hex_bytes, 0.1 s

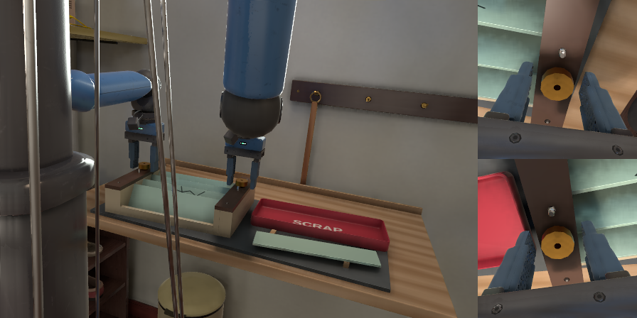R 35 296 886, 0 100 0, -96 0 26, 51. L -237 297 959, 1 100 0, -96 0 26, 52. Base. Camera 390, 2 26 97, 100 -9 0

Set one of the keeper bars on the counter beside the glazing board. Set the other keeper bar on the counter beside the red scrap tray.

801800826800800800E15801800826800800800E06800800800
